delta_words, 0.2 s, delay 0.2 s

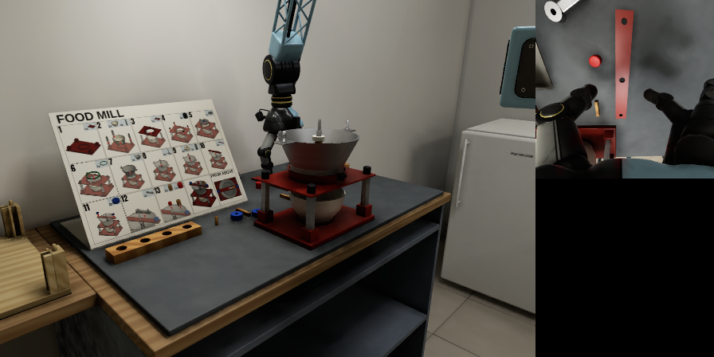R 46 312 1157, 3 100 3, 73 -5 69, 79, tips 0 -60 176, 30 125 157, 0 43 173, -30 122 160. Base. Camera 393, 0 29 96, 100 0 0

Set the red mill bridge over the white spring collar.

R down 10 close 23t500515494i500499500m500489487r500504497 B500500500
